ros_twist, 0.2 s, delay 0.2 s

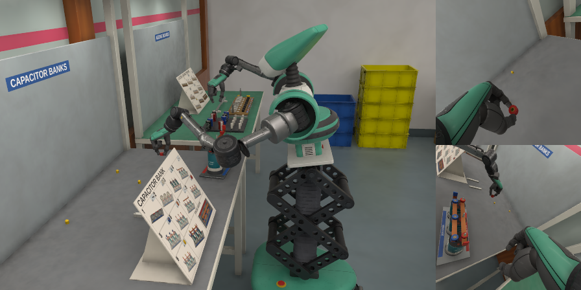R 448 -278 282, 1 1 -100, 76 64 2, 17, tips 15 25 124, 15 69 126, 6 44 74, -10 40 66, -21 39 59. L 634 122 137, 1 -1 -100, -100 7 -1, 6, tips 15 -32 124, 16 -61 125, 6 -45 63, -10 -42 56, -22 -42 51. Base. Camera 85 1673 784, 17 -92 -36, -98 -17 -3

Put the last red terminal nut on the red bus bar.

right_twist: {linear: {x: 0.000, y: 0.000, z: 0.000}, angular: {x: 0.00, y: 0.00, z: 0.00}}
right_gripper: {position: 0.017}
right_thumb: {thumb_x: 0.000, thumb_y: 0.000, thumb_z: 0.000}
right_index: {index_x: 0.000, index_y: 0.000, index_z: 0.000}
right_middle: {middle_x: 0.000, middle_y: 0.000, middle_z: 0.000}
right_ring: {ring_x: 0.000, ring_y: 0.000, ring_z: 0.000}
right_little: {little_x: 0.000, little_y: 0.000, little_z: 0.000}
left_twist: {linear: {x: -0.165, y: -0.144, z: 0.070}, angular: {x: -0.01, y: -0.03, z: -0.23}}
left_gripper: {position: 0.000}
left_thumb: {thumb_x: 0.000, thumb_y: 0.000, thumb_z: 0.000}
left_index: {index_x: 0.000, index_y: 0.000, index_z: 0.000}
left_middle: {middle_x: 0.000, middle_y: 0.000, middle_z: 0.000}
left_ring: {ring_x: 0.000, ring_y: 0.000, ring_z: 0.000}
left_little: {little_x: 0.000, little_y: 0.000, little_z: 0.000}
cmd_vel: {linear: {x: 0.000, y: 0.000}, angular: {z: 0.00}}
